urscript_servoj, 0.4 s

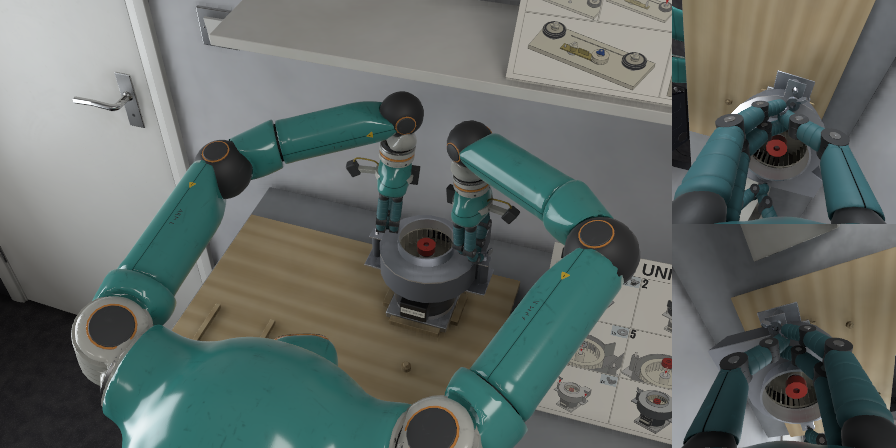R joints 110 51 -89 85 106 -88 -113, 511 -148 195, -1 -9 -100, -98 21 -1, 0, tips 0 -2 144, 12 5 145, -12 -4 143. L joints 107 27 -72 62 -81 103 71, 511 12 212, -9 8 -99, 97 22 -7, 0, tips 0 2 143, 12 -6 146, -12 -2 144. Torso joints 478. Base. Camera -441 -353 1207, 64 32 -70, 39 -92 -6
servoj([1.9276, 0.8867, -1.5615, 1.4838, 1.8489, -1.5431, -1.9650]) # right
rq_move(255) # right
set_thumb([0.000, -0.002, 0.144]) # right
set_index([0.012, 0.005, 0.145]) # right
set_middle([-0.012, -0.004, 0.143]) # right
servoj([1.8631, 0.4702, -1.2590, 1.0897, -1.4066, 1.7916, 1.2469]) # left
rq_move(255) # left
set_thumb([0.000, 0.002, 0.143]) # left
set_index([0.012, -0.006, 0.146]) # left
set_middle([-0.012, -0.002, 0.144]) # left
set_torso([0.478])
set_base([0.000, 0.000, 0.0000])

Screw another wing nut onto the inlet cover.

servoj([1.9269, 0.8864, -1.5616, 1.4829, 1.8491, -1.5428, -1.9661]) # right
set_thumb([0.000, 0.015, 0.135]) # right
set_index([0.012, -0.019, 0.130]) # right
set_middle([-0.012, -0.015, 0.136]) # right
servoj([1.8580, 0.4803, -1.2590, 1.1049, -1.4094, 1.7865, 1.2535]) # left
set_thumb([0.000, -0.017, 0.131]) # left
set_index([0.012, 0.015, 0.134]) # left
set_middle([-0.012, 0.013, 0.136]) # left
set_base([0.000, 0.000, -0.0002])
